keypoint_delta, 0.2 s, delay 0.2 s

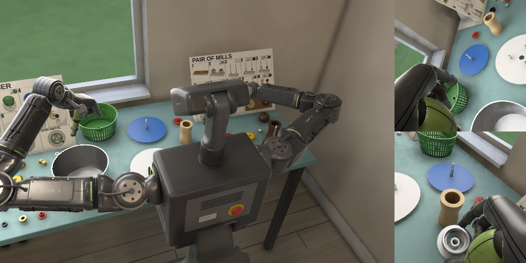R 119 956 1096, -24 91 -34, -82 0 58, 32, tips 15 14 124, 15 77 125, 6 45 62, -10 43 56, -22 42 51. L -318 781 873, -7 100 4, -52 0 -85, 72, tips 15 12 123, 16 -105 124, 6 -44 74, -10 -40 66, -21 -39 60. Base. Camera 1079, 4 67 74, 100 -6 0

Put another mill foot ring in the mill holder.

R548532465537499504548499455t501520497i502482497m500500500r500500500l500500500 L500500500502501503497501496t500500500i500500500m500500501r500500501l500500500 B500500500
